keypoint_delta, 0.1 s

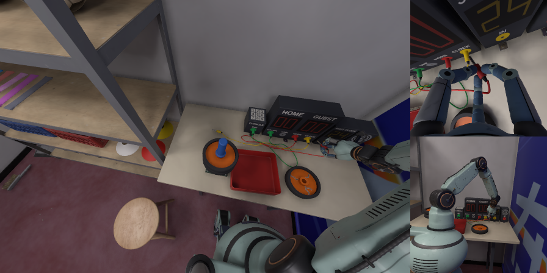R 626 635 321, 1 80 60, 47 53 -71, 11, tips 0 -12 145, 13 7 146, -13 6 147. Base. Camera 1506, 0 86 52, 100 0 0

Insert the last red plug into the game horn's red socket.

R548515484535497501520486515t500500500i492498497m508500496
